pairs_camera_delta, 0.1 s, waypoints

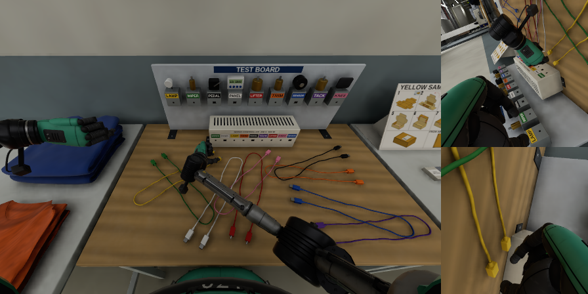R -27 42 685, 66 10 74, -60 -52 60, 15, tips 15 26 125, 15 68 126, 6 44 75, -10 40 66, -22 39 60. L -361 -56 495, 29 -38 88, -94 -29 18, 15, tips 15 -25 124, 15 -67 125, 6 -44 74, -10 -40 66, -21 -39 60. Base. Head 0 43. Camera 569, 0 -69 -73

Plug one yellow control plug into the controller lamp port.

R: position x=-1 y=+0 z=+0 rotation rx=+0.0 ry=-0.8 rz=+0.0 grip=-1 thumb thumb_x=+0 thumb_y=+0 thumb_z=+0 index index_x=-1 index_y=+0 index_z=+0 middle middle_x=+0 middle_y=+0 middle_z=+0 ring ring_x=+0 ring_y=+0 ring_z=+0 little little_x=+0 little_y=+0 little_z=+0 | L: position x=-1 y=+0 z=+0 rotation rx=-0.2 ry=+0.2 rz=+0.0 grip=-1 thumb thumb_x=+0 thumb_y=-1 thumb_z=-1 index index_x=-1 index_y=+0 index_z=+0 middle middle_x=+0 middle_y=+0 middle_z=-2 ring ring_x=+0 ring_y=+0 ring_z=+0 little little_x=+0 little_y=+0 little_z=+0 | base forward=+0 left=+0 turn_left=+0.0 | head pan=-0.1 tilt=-0.3
